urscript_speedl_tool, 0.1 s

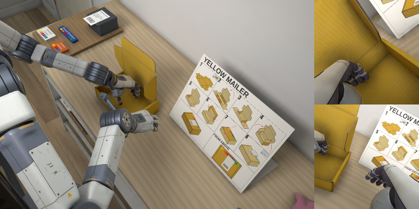R -68 921 659, -14 97 20, 82 0 57, 86, tips 15 -4 125, 21 97 126, 4 97 125, -12 98 121, -27 95 107. L -120 1003 869, 1 100 1, -83 2 -56, 58, tips 15 -10 124, 21 -83 125, 4 -83 125, -13 -84 122, -27 -86 109. Base. Camera 1907, 0 77 64, 100 0 0

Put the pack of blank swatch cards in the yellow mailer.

speedl(in_tool([0.000, 0.000, 0.000, 0.00, 0.00, 0.00]), a=5) # right
rq_move(27) # right
set_thumb([0.000, 0.000, 0.000]) # right
set_index([0.000, 0.000, 0.000]) # right
set_middle([0.000, 0.000, 0.000]) # right
set_ring([0.000, 0.000, 0.000]) # right
set_little([0.000, 0.000, 0.000]) # right
speedl(in_tool([-0.098, 0.101, -0.210, 0.00, 0.00, 0.00]), a=5) # left
rq_move(100) # left
set_thumb([0.000, 0.000, 0.000]) # left
set_index([0.000, 0.000, 0.000]) # left
set_middle([0.000, 0.000, 0.000]) # left
set_ring([0.000, 0.000, 0.000]) # left
set_little([0.000, 0.000, 0.000]) # left
set_base([0.000, 0.000, 0.00])
